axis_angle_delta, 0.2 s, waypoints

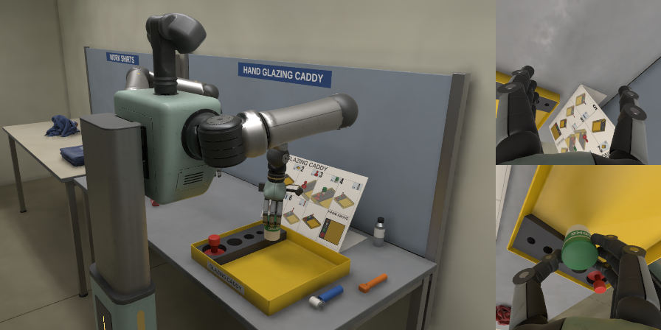R 432 -35 148, -2 4 -100, -74 -67 -1, 50, tips 0 -32 144, 23 27 146, 0 35 147, -23 27 145. L 487 350 237, 17 0 -99, 86 50 15, 126, tips 0 76 145, 23 -74 147, 0 -74 147, -23 -74 147. Base. Camera -500 -1022 772, 61 74 -30, 77 -63 1

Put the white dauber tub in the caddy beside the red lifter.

right position: -3.2 4.0 0.0; rotation: -0.01 0.01 1.00 9.0; gripper: 3.5; thumb: 0.0 1.4 -0.3; index: 0.0 -0.4 -0.1; middle: 0.0 -1.4 -0.3; ring: 0.0 -0.5 -0.1
left position: 0.0 -0.1 0.1; rotation: 0.02 -0.14 -0.99 0.5
base: 0.0 0.0 0.0
